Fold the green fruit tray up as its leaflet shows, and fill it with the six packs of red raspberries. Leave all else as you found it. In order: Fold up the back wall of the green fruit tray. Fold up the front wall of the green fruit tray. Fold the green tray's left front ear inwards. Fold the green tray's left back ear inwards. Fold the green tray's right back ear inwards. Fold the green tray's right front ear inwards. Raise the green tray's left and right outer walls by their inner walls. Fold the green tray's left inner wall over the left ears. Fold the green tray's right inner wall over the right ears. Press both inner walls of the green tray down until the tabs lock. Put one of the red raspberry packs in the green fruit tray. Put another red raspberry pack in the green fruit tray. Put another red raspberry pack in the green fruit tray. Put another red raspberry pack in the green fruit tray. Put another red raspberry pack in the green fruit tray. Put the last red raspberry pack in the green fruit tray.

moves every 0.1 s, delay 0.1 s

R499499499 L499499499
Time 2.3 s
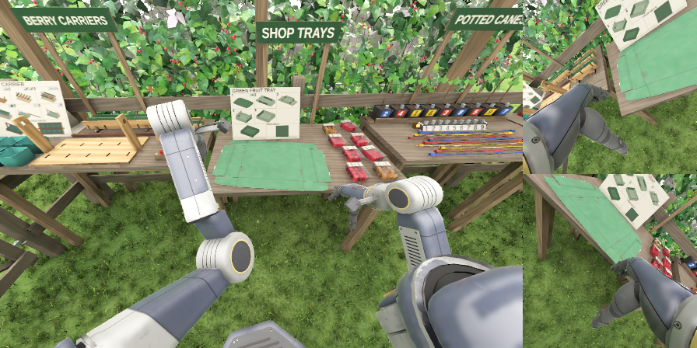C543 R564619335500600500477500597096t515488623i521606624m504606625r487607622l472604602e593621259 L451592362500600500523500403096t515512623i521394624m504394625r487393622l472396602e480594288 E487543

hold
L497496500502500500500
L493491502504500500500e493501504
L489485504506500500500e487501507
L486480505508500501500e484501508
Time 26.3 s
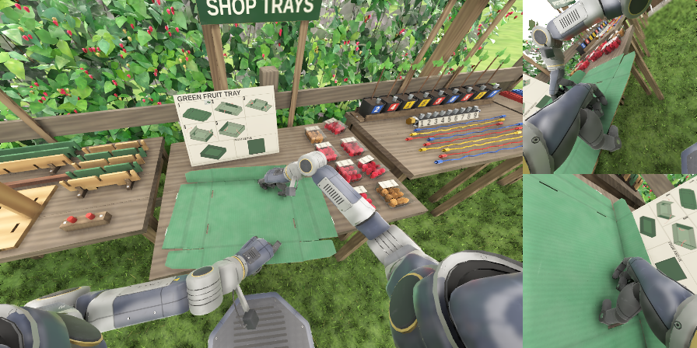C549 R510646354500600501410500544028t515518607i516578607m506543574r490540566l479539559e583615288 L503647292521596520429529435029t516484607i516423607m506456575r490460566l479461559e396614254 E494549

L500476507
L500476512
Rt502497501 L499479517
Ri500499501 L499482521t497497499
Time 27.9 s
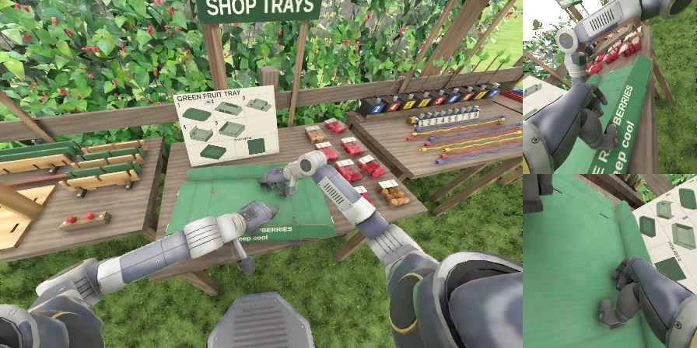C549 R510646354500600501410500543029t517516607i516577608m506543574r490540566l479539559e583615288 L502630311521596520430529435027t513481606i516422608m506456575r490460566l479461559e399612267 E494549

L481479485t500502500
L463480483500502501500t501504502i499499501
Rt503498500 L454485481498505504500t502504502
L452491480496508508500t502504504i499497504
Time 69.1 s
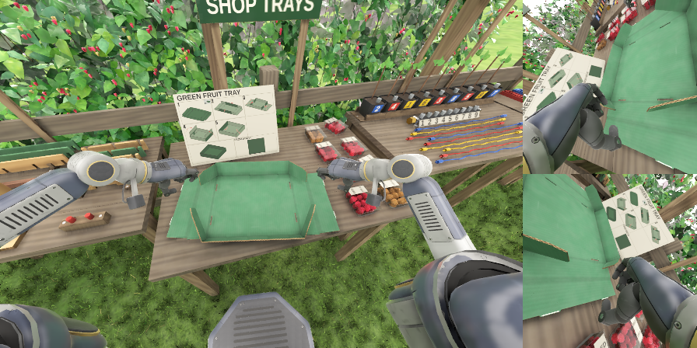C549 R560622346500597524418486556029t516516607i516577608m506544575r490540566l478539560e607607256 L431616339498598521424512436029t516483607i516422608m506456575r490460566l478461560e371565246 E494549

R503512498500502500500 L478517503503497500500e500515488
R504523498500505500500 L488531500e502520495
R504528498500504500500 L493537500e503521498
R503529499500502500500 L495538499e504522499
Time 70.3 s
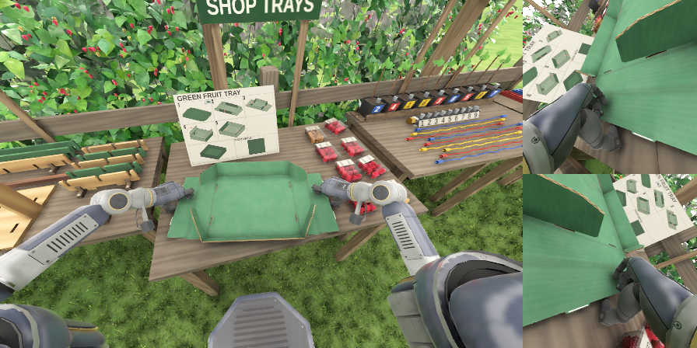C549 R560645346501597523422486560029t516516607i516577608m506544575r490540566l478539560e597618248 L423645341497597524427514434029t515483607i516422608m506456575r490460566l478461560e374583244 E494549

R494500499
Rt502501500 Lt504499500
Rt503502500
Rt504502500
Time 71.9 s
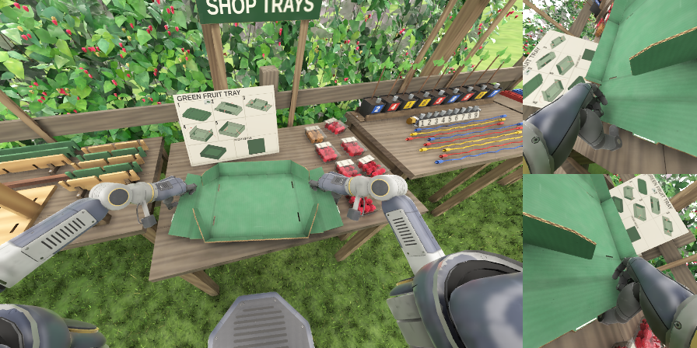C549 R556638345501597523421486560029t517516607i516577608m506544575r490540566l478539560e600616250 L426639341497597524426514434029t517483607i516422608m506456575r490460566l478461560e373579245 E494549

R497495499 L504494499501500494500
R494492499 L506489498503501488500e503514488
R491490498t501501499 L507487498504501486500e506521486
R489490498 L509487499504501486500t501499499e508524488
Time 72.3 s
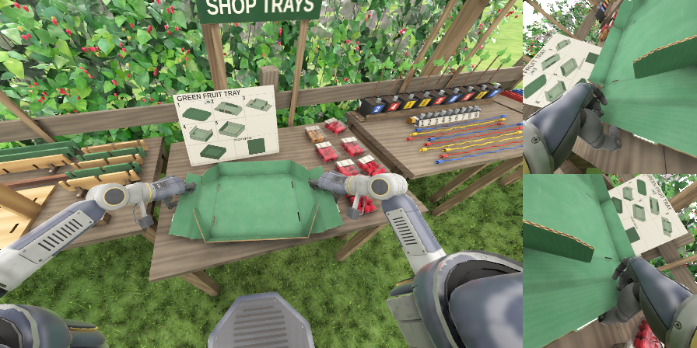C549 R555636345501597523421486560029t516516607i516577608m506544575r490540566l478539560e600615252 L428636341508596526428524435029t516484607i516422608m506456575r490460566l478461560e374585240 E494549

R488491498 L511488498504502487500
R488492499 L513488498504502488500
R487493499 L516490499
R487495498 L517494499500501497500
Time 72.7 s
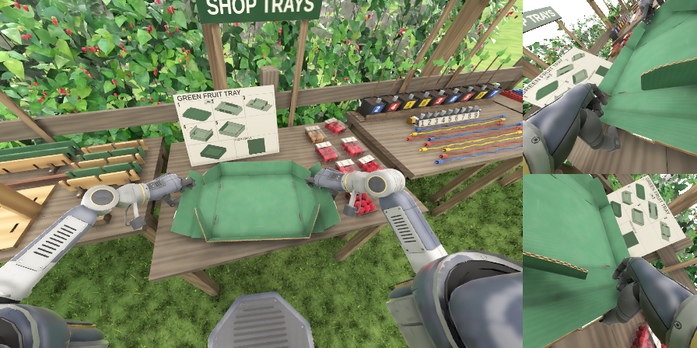C549 R550632345501597523421486560029t515517606i516577608m506544575r490540566l478539560e601615255 L432631341525592532432540438029t514484607i516422608m506456575r490460566l478461560e378593237 E494549

R491498498t502500500 L514497499t504499500
R496501499t503500500 L508499499
R505503500t504500500 L497501498t505500500
R513504500 L488503498t505500499
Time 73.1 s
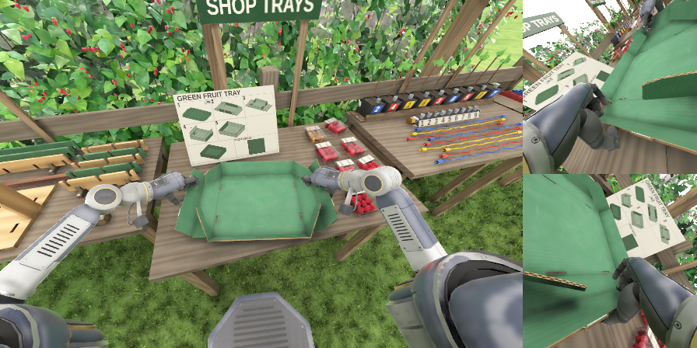C549 R548631345501597523421486560029t514517607i516577608m506544575r490540566l478539560e601615256 L435630341526591531432540439029t514483607i516422608m506456575r490460566l478461560e377593238 E494549

R517505499t503500500 L484504498t505500499e502504494
R519505499501501500500 L483504498e502503494
R520503499 L481502498e502503496
R519500500t500496503i499504504 L482499498t499504503i499497504e501502496
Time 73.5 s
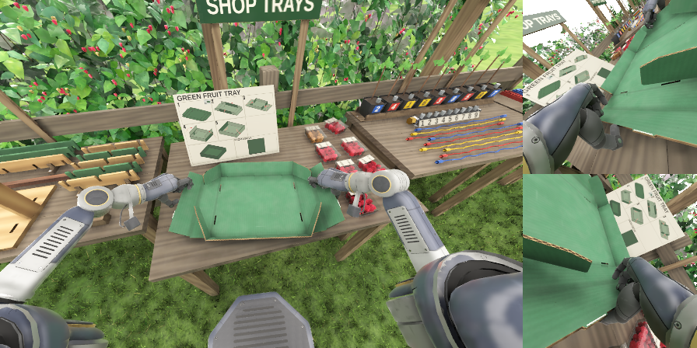C549 R556634345500597524422485560029t518517607i516577608m506544575r490540566l478539560e601615251 L427632340527591531432541439028t520483606i516422608m506456575r490460566l478461560e379595235 E494549

R512496501501498504500t498495503 L489496500501500498500t498505503i499496504e501503498
R504492500502496509500t497496504i499503504 L496494501503500496500t496505504e503505499
R501491500503495510500t498495508i500505507 L499493501503500496500t497505508i500495507
R500492500503495510500t498497505i500503505 L500493501503500496500t497503506i500497505
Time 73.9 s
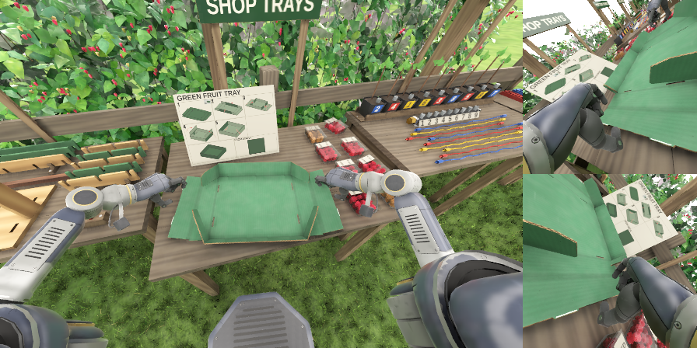C549 R560632346491596526421477557036t516512611i515582612m506544575r490540566l478539560e601615250 L423630341530589533434545440035t517488610i515418612m506456575r490460566l478461560e380597234 E494549

R500492500502495511500t500494510i501503510 L500494502503501496500t499506510i500493511
R501492500502495511500t501498506i500503505 L500493502503501495500t500503506i500498504
R500492500503495510500t500493507i500507506 L501493501503501495500t500507507i500495506
R500492500503494510500t500497503i500504503 L500493501503500496500t500504504i500498503
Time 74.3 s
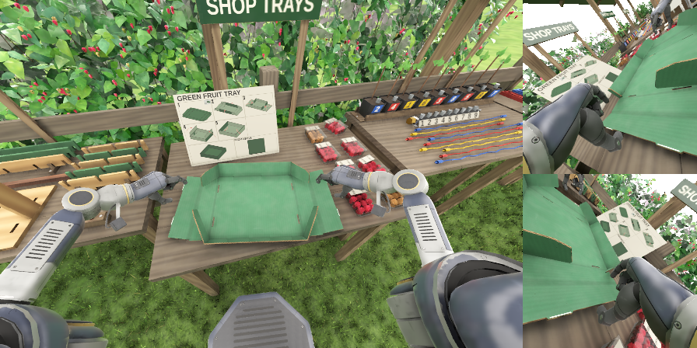C549 R559628346474592528422463550044t516506621i515587622m506544575r490540566l478539560e599617250 L423627342537585537436552443045t516494621i515412622m506456575r490460566l478461560e382600234 E494549

R500492500503494511500t500491502i500509502 L500493501503500496500t500509503i500491503
R500493500503495511500t502498501i500501501 L500493501503500496500t502502501i500499501
R500493501503495510500t501491500i500508500e500500505 L500493502503501496500t500508500i500492500
R500492501502495510500t499498500i500501500 L500494502502501495500
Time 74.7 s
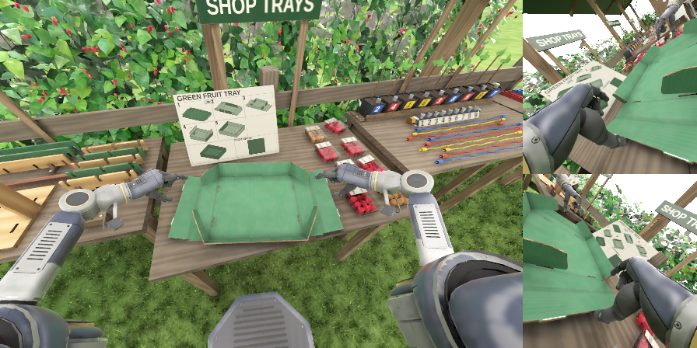C549 R558625347457585529425448541055t517499624i515595625m506544575r490540566l478539560e598618252 L423624343542581541440558446055t516501625i515405626m506456575r490460566l478461560e384603234 E494549

R500492500502495510500t498491499i500508499 L500494501503501495500t499511498i501490498
R500493500503495510500t499492499i501507499 L500493501503500496500
R500496500502497506500
Ri500502499
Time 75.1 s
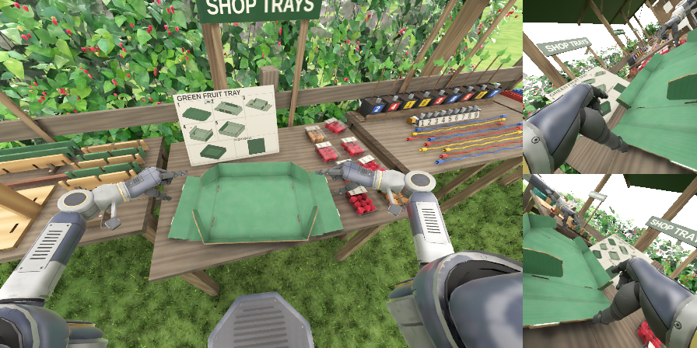C549 R558621347444578529430437534068t515491624i515603624m506544575r490540566l478539560e597618254 L424622344547577543443564448070t515511623i515396624m506456575r490460566l478461560e385605235 E494549

hold
hold
R500499499
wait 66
R501511496 L504511497
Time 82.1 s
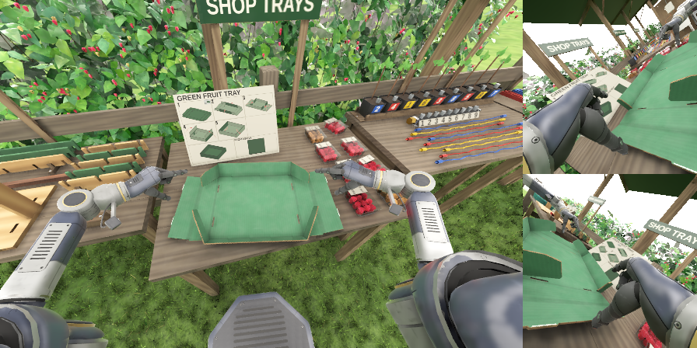C549 R558621347442577528431436533071t515488623i515605623m506544575r490540566l478539560e597618254 L424621344547577543443564448072t515513623i516394624m506456575r490460566l478461560e385605235 E494549

R502522494 L507522495e508510497
R501525496 L506525496e508510498
R499521498 L505522498e508509500
R494512499500500501500 L508513499501501499500e507508501
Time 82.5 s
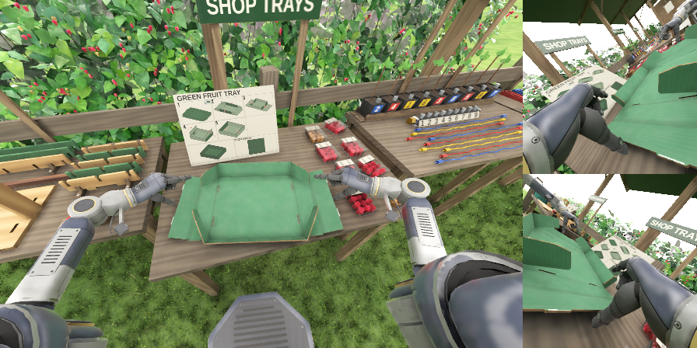C549 R558629346442577529431436533072t515488623i515605623m506544575r490540566l478539560e594621252 L426629343547577543443564448072t515513623i516394624m506456575r490460566l478461560e388609234 E494549

R490503499 L511503499
R488499498501500501500 L513499498501502499500
R487498498501500502500 L514499498502503498500t500499500
R486498498501499503500 L515499498502504498500
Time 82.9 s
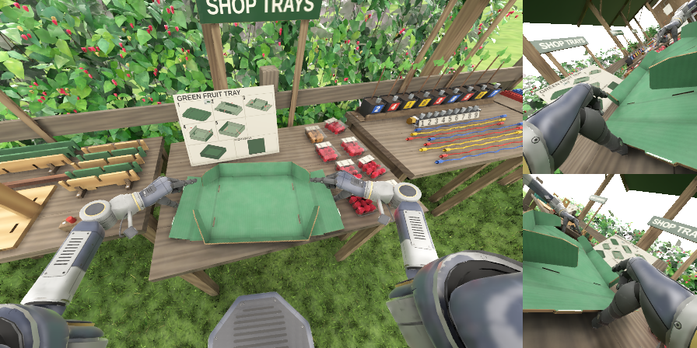C549 R555632346441576529432435533073t514487623i515605623m506544575r490540566l478539560e591623252 L430632343549576543443565450074t514514622i516394624m506456575r490460566l478461560e390611234 E494549

R486499498501499503500e495503498 L515499498501505497500t505495502
R491500498501500502500 L511499498501504497500t506493503
Rt502503501 L506500499t507493503
R496501499 Lt508491504
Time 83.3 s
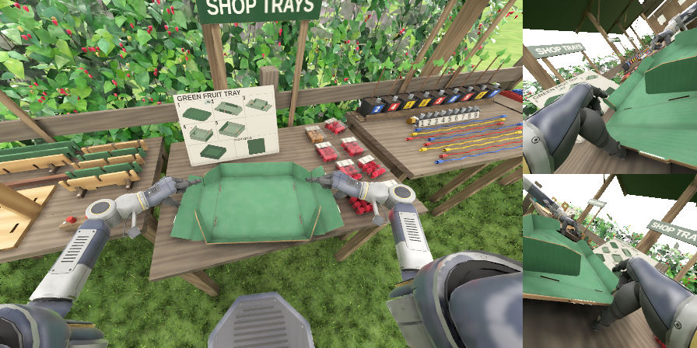C549 R550631345439573530434432532074t513486622i515605623m506544575r490540566l478539560e589624251 L434632343553574542442568455076t510517621i516394624m506456575r490460566l478461560e391612236 E494549

Rt503503501 Lt510490504
Rt503503501 Lt510489504
Rt504503501 Lt511488505
Lt511487505
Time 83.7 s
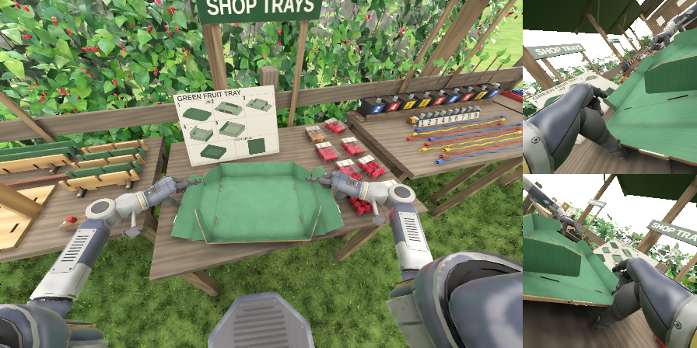C549 R550631346439573530434432532072t514487622i515605623m506544575r490540566l478539560e590624251 L434632343553574542442568455076t512517621i516394624m506456575r490460566l478461560e391612236 E494549

hold
Rt503503501 Lt511489504
Lt511489504
Lt511489504
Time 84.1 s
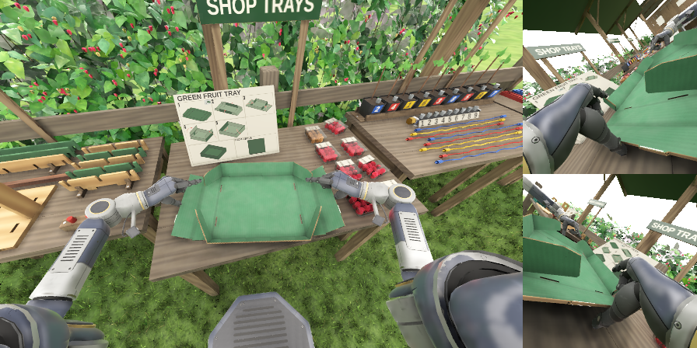C549 R550631346439574530434432532072t515488623i515605623m506544575r490540566l478539560e590624251 L433632343553574542441567455073t513513622i516394624m506456575r490460566l478461560e391612236 E494549

hold
Lt511490503
Rt503503500
Rt503504500
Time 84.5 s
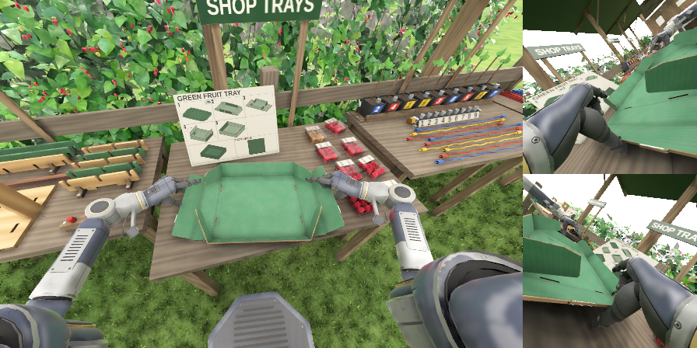C549 R551631346439574530434432532071t515488623i515605623m506544575r490540566l478539560e590624251 L433632343553574542441567455071t515511623i516394624m506456575r490460566l478461560e391612236 E494549

hold
hold
Lt509493502
Rt503500500
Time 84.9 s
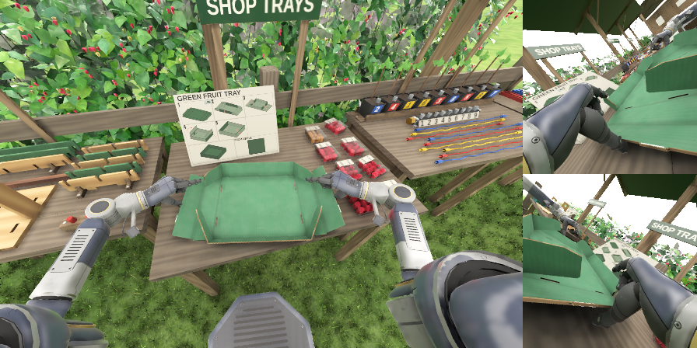C549 R551631346439574530434432532067t516492623i515605623m506544575r490540566l478539560e590624251 L434632343553574542441567455070t516510624i516394624m506456575r490460566l478461560e391612236 E494549

Lt508493502
Lt508493502
Lt508494502
hold
Lt508494502
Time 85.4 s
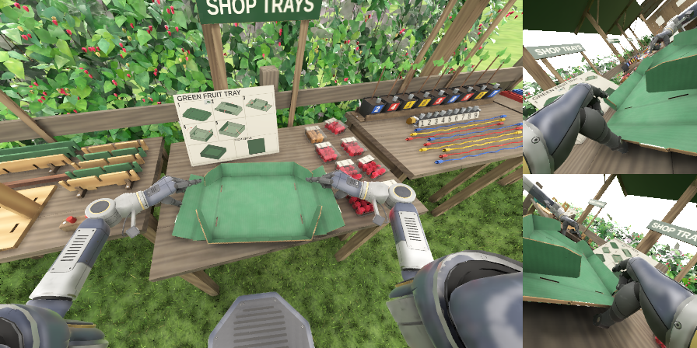C549 R551631346439574529433432531067t515492622i515605623m506544575r490540566l478539560e590624251 L434632343553574542441567455071t516512623i516394624m506456575r490460566l478461560e391612236 E494549

Lt508493502
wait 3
Lt507494502
hold
hold
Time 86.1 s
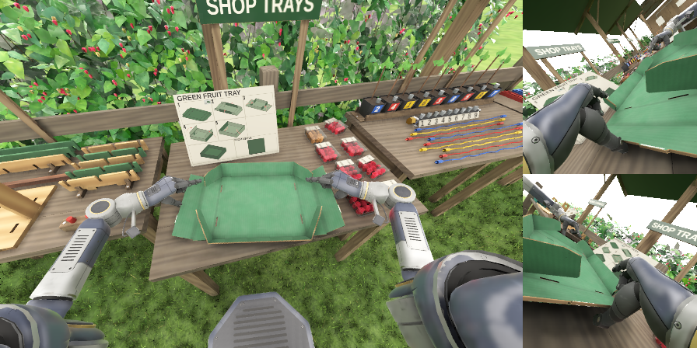C549 R551631346439574529433432531067t516492622i515605623m506544575r490540566l478539560e590624251 L434632343553574542441567455071t516512623i516394624m506456575r490460566l478461560e391612236 E494549

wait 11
Lt509492502
hold
Lt508492502
hold
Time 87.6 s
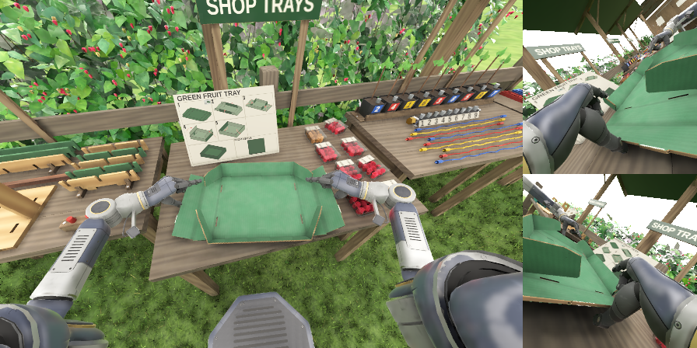C549 R551631346439574529433432531067t516492622i515605623m506544575r490540566l478539560e590624251 L434632343553574542441568455070t516511623i516394624m506456575r490460566l478461560e391612236 E494549

Lt507494502
hold
L506500498
L507496498501500498500
L509491498501501497500t508492502
L512490498502503496500
L513491497502504496500
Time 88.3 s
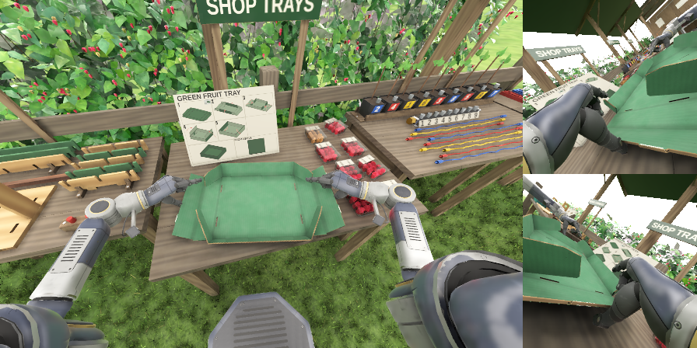C549 R551631346439574529433432531067t516492622i515605623m506544575r490540566l478539560e590624251 L435630342554573542442569456071t515511623i516394624m506456575r490460566l478461560e391612236 E494549

L510495497501503496500e501502502
Le501501501
hold
hold
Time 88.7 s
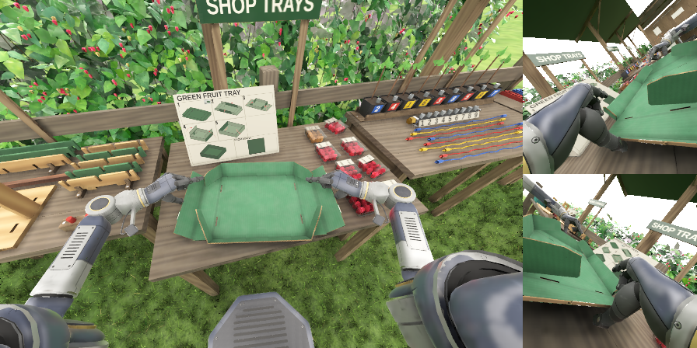C549 R550631345439574529433432531067t516492622i515605623m506544575r490540566l478539560e590624251 L437627342558570541442571460068t516509624i516394624m506456575r490460566l478461560e391612237 E494549

Lt507496501
Lt507498500
Lt506499500
Lt506500499
hold
L502500499t503499500
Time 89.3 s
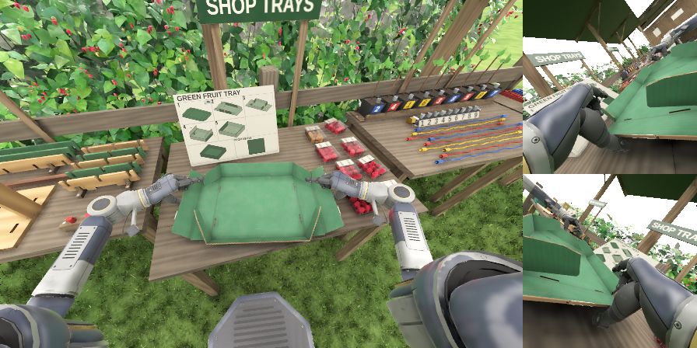C549 R550631345439573529434432531067t517492622i515605623m506544575r490540566l478539560e589624251 L438627342559570540442571460069t520509623i516394624m506456575r490460566l478461560e391612237 E494549

hold
Lt501499500
Lt500498500
hold
Rt501500500 Lt499498501
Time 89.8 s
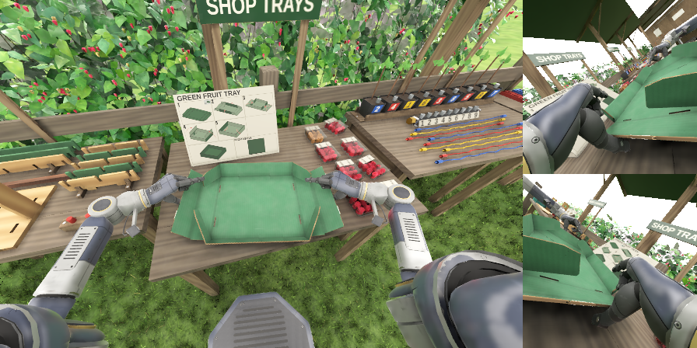C549 R550631345439573530434432532068t518492622i515605623m506544575r490540566l478539560e589624251 L438627342559570541443572460069t520510622i516394624m506456575r490460566l478461560e391613237 E494549

hold
Lt498497501
Lt501497501
Lt499497500
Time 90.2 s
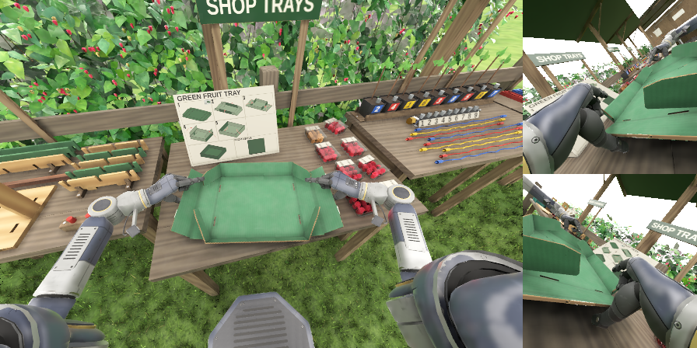C549 R550631345439573530434432532068t518492622i515605623m506544575r490540566l478539560e589624251 L438627342559570541443572460070t517510622i516394624m506456575r490460566l478461560e391613237 E494549

Lt502498501
Lt499498501
Lt503498501
Rt500500501
Lt503498500
Rt500501500
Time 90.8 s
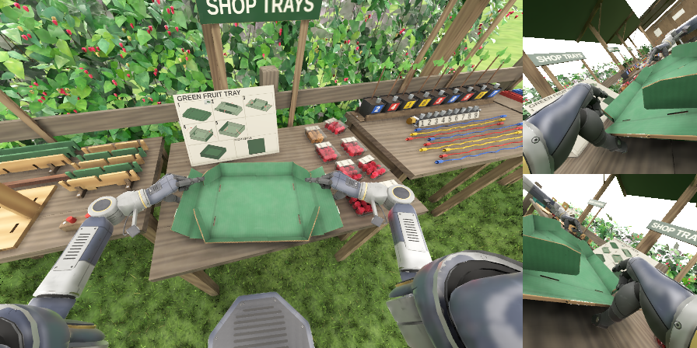C549 R550631345439573530434432532070t517490623i515605623m506544575r490540566l478539560e589624251 L438627342559570541443572460069t517510622i516394624m506456575r490460566l478461560e391613237 E494549

Lt498498500
Lt502499501
Lt502498501
Lt502498501
Lt499497500
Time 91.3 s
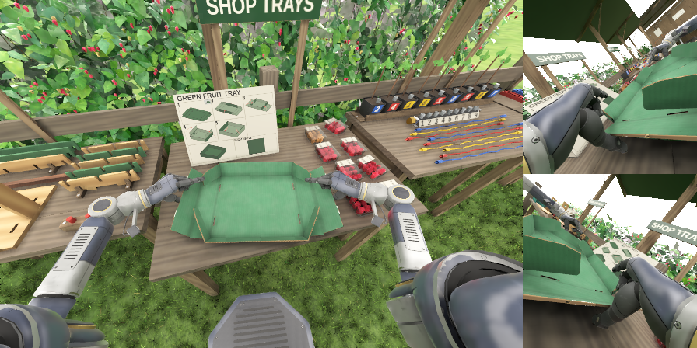C549 R550631345439573530434432532068t517492622i515605623m506544575r490540566l478539560e589624251 L438627342559570541443572460069t515510622i516394624m506456575r490460566l478461560e391613237 E494549

Lt503498500
Lt502498501
Lt502499501
Lt503498501
Lt502498500
Lt499498500
Lt502499500
Lt502499501
Lt504498501
hold
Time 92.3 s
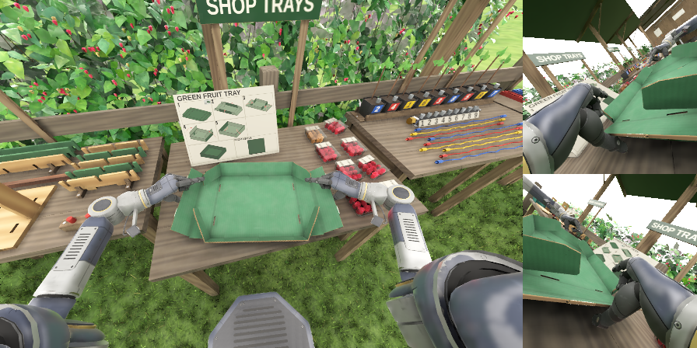C549 R550631345439573530434432532068t517492622i515605623m506544575r490540566l478539560e589624251 L438627342559570541443572460070t516511622i516394624m506456575r490460566l478461560e392613237 E494549

hold
Lt500498501
Lt502498501
hold
Lt501498500
Lt503499500
hold
Lt502499501
Lt500498501
R498500499 L502500499501500500500t502498501
R497500499 L505502499501501500500
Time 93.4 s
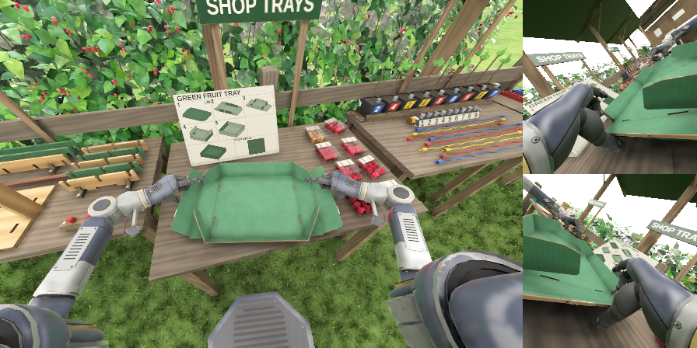C549 R550631345439573530434432532068t517492622i515605623m506544575r490540566l478539560e589624251 L438627342559570541443572460070t516511622i516394624m506456575r490460566l478461560e392613237 E494549

R495500499501500501500 L508505499500502499500
R494500499501500502500 L509506499500503499500
R492500498 L508505499501503499500t501498500
R488501498501500502500 L508505499501503499500t502498500
